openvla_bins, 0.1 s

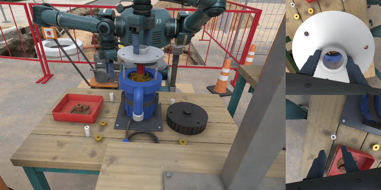R -159 -108 873, -3 85 53, 45 49 -75, 35. L -7 -178 691, -3 84 54, 55 -44 72, 56. Base. Camera 1260, 3 -85 -53

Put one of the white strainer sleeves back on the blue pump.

127 143 137 128 128 128 81 128 129 128 128 128 128 106 128 128 128
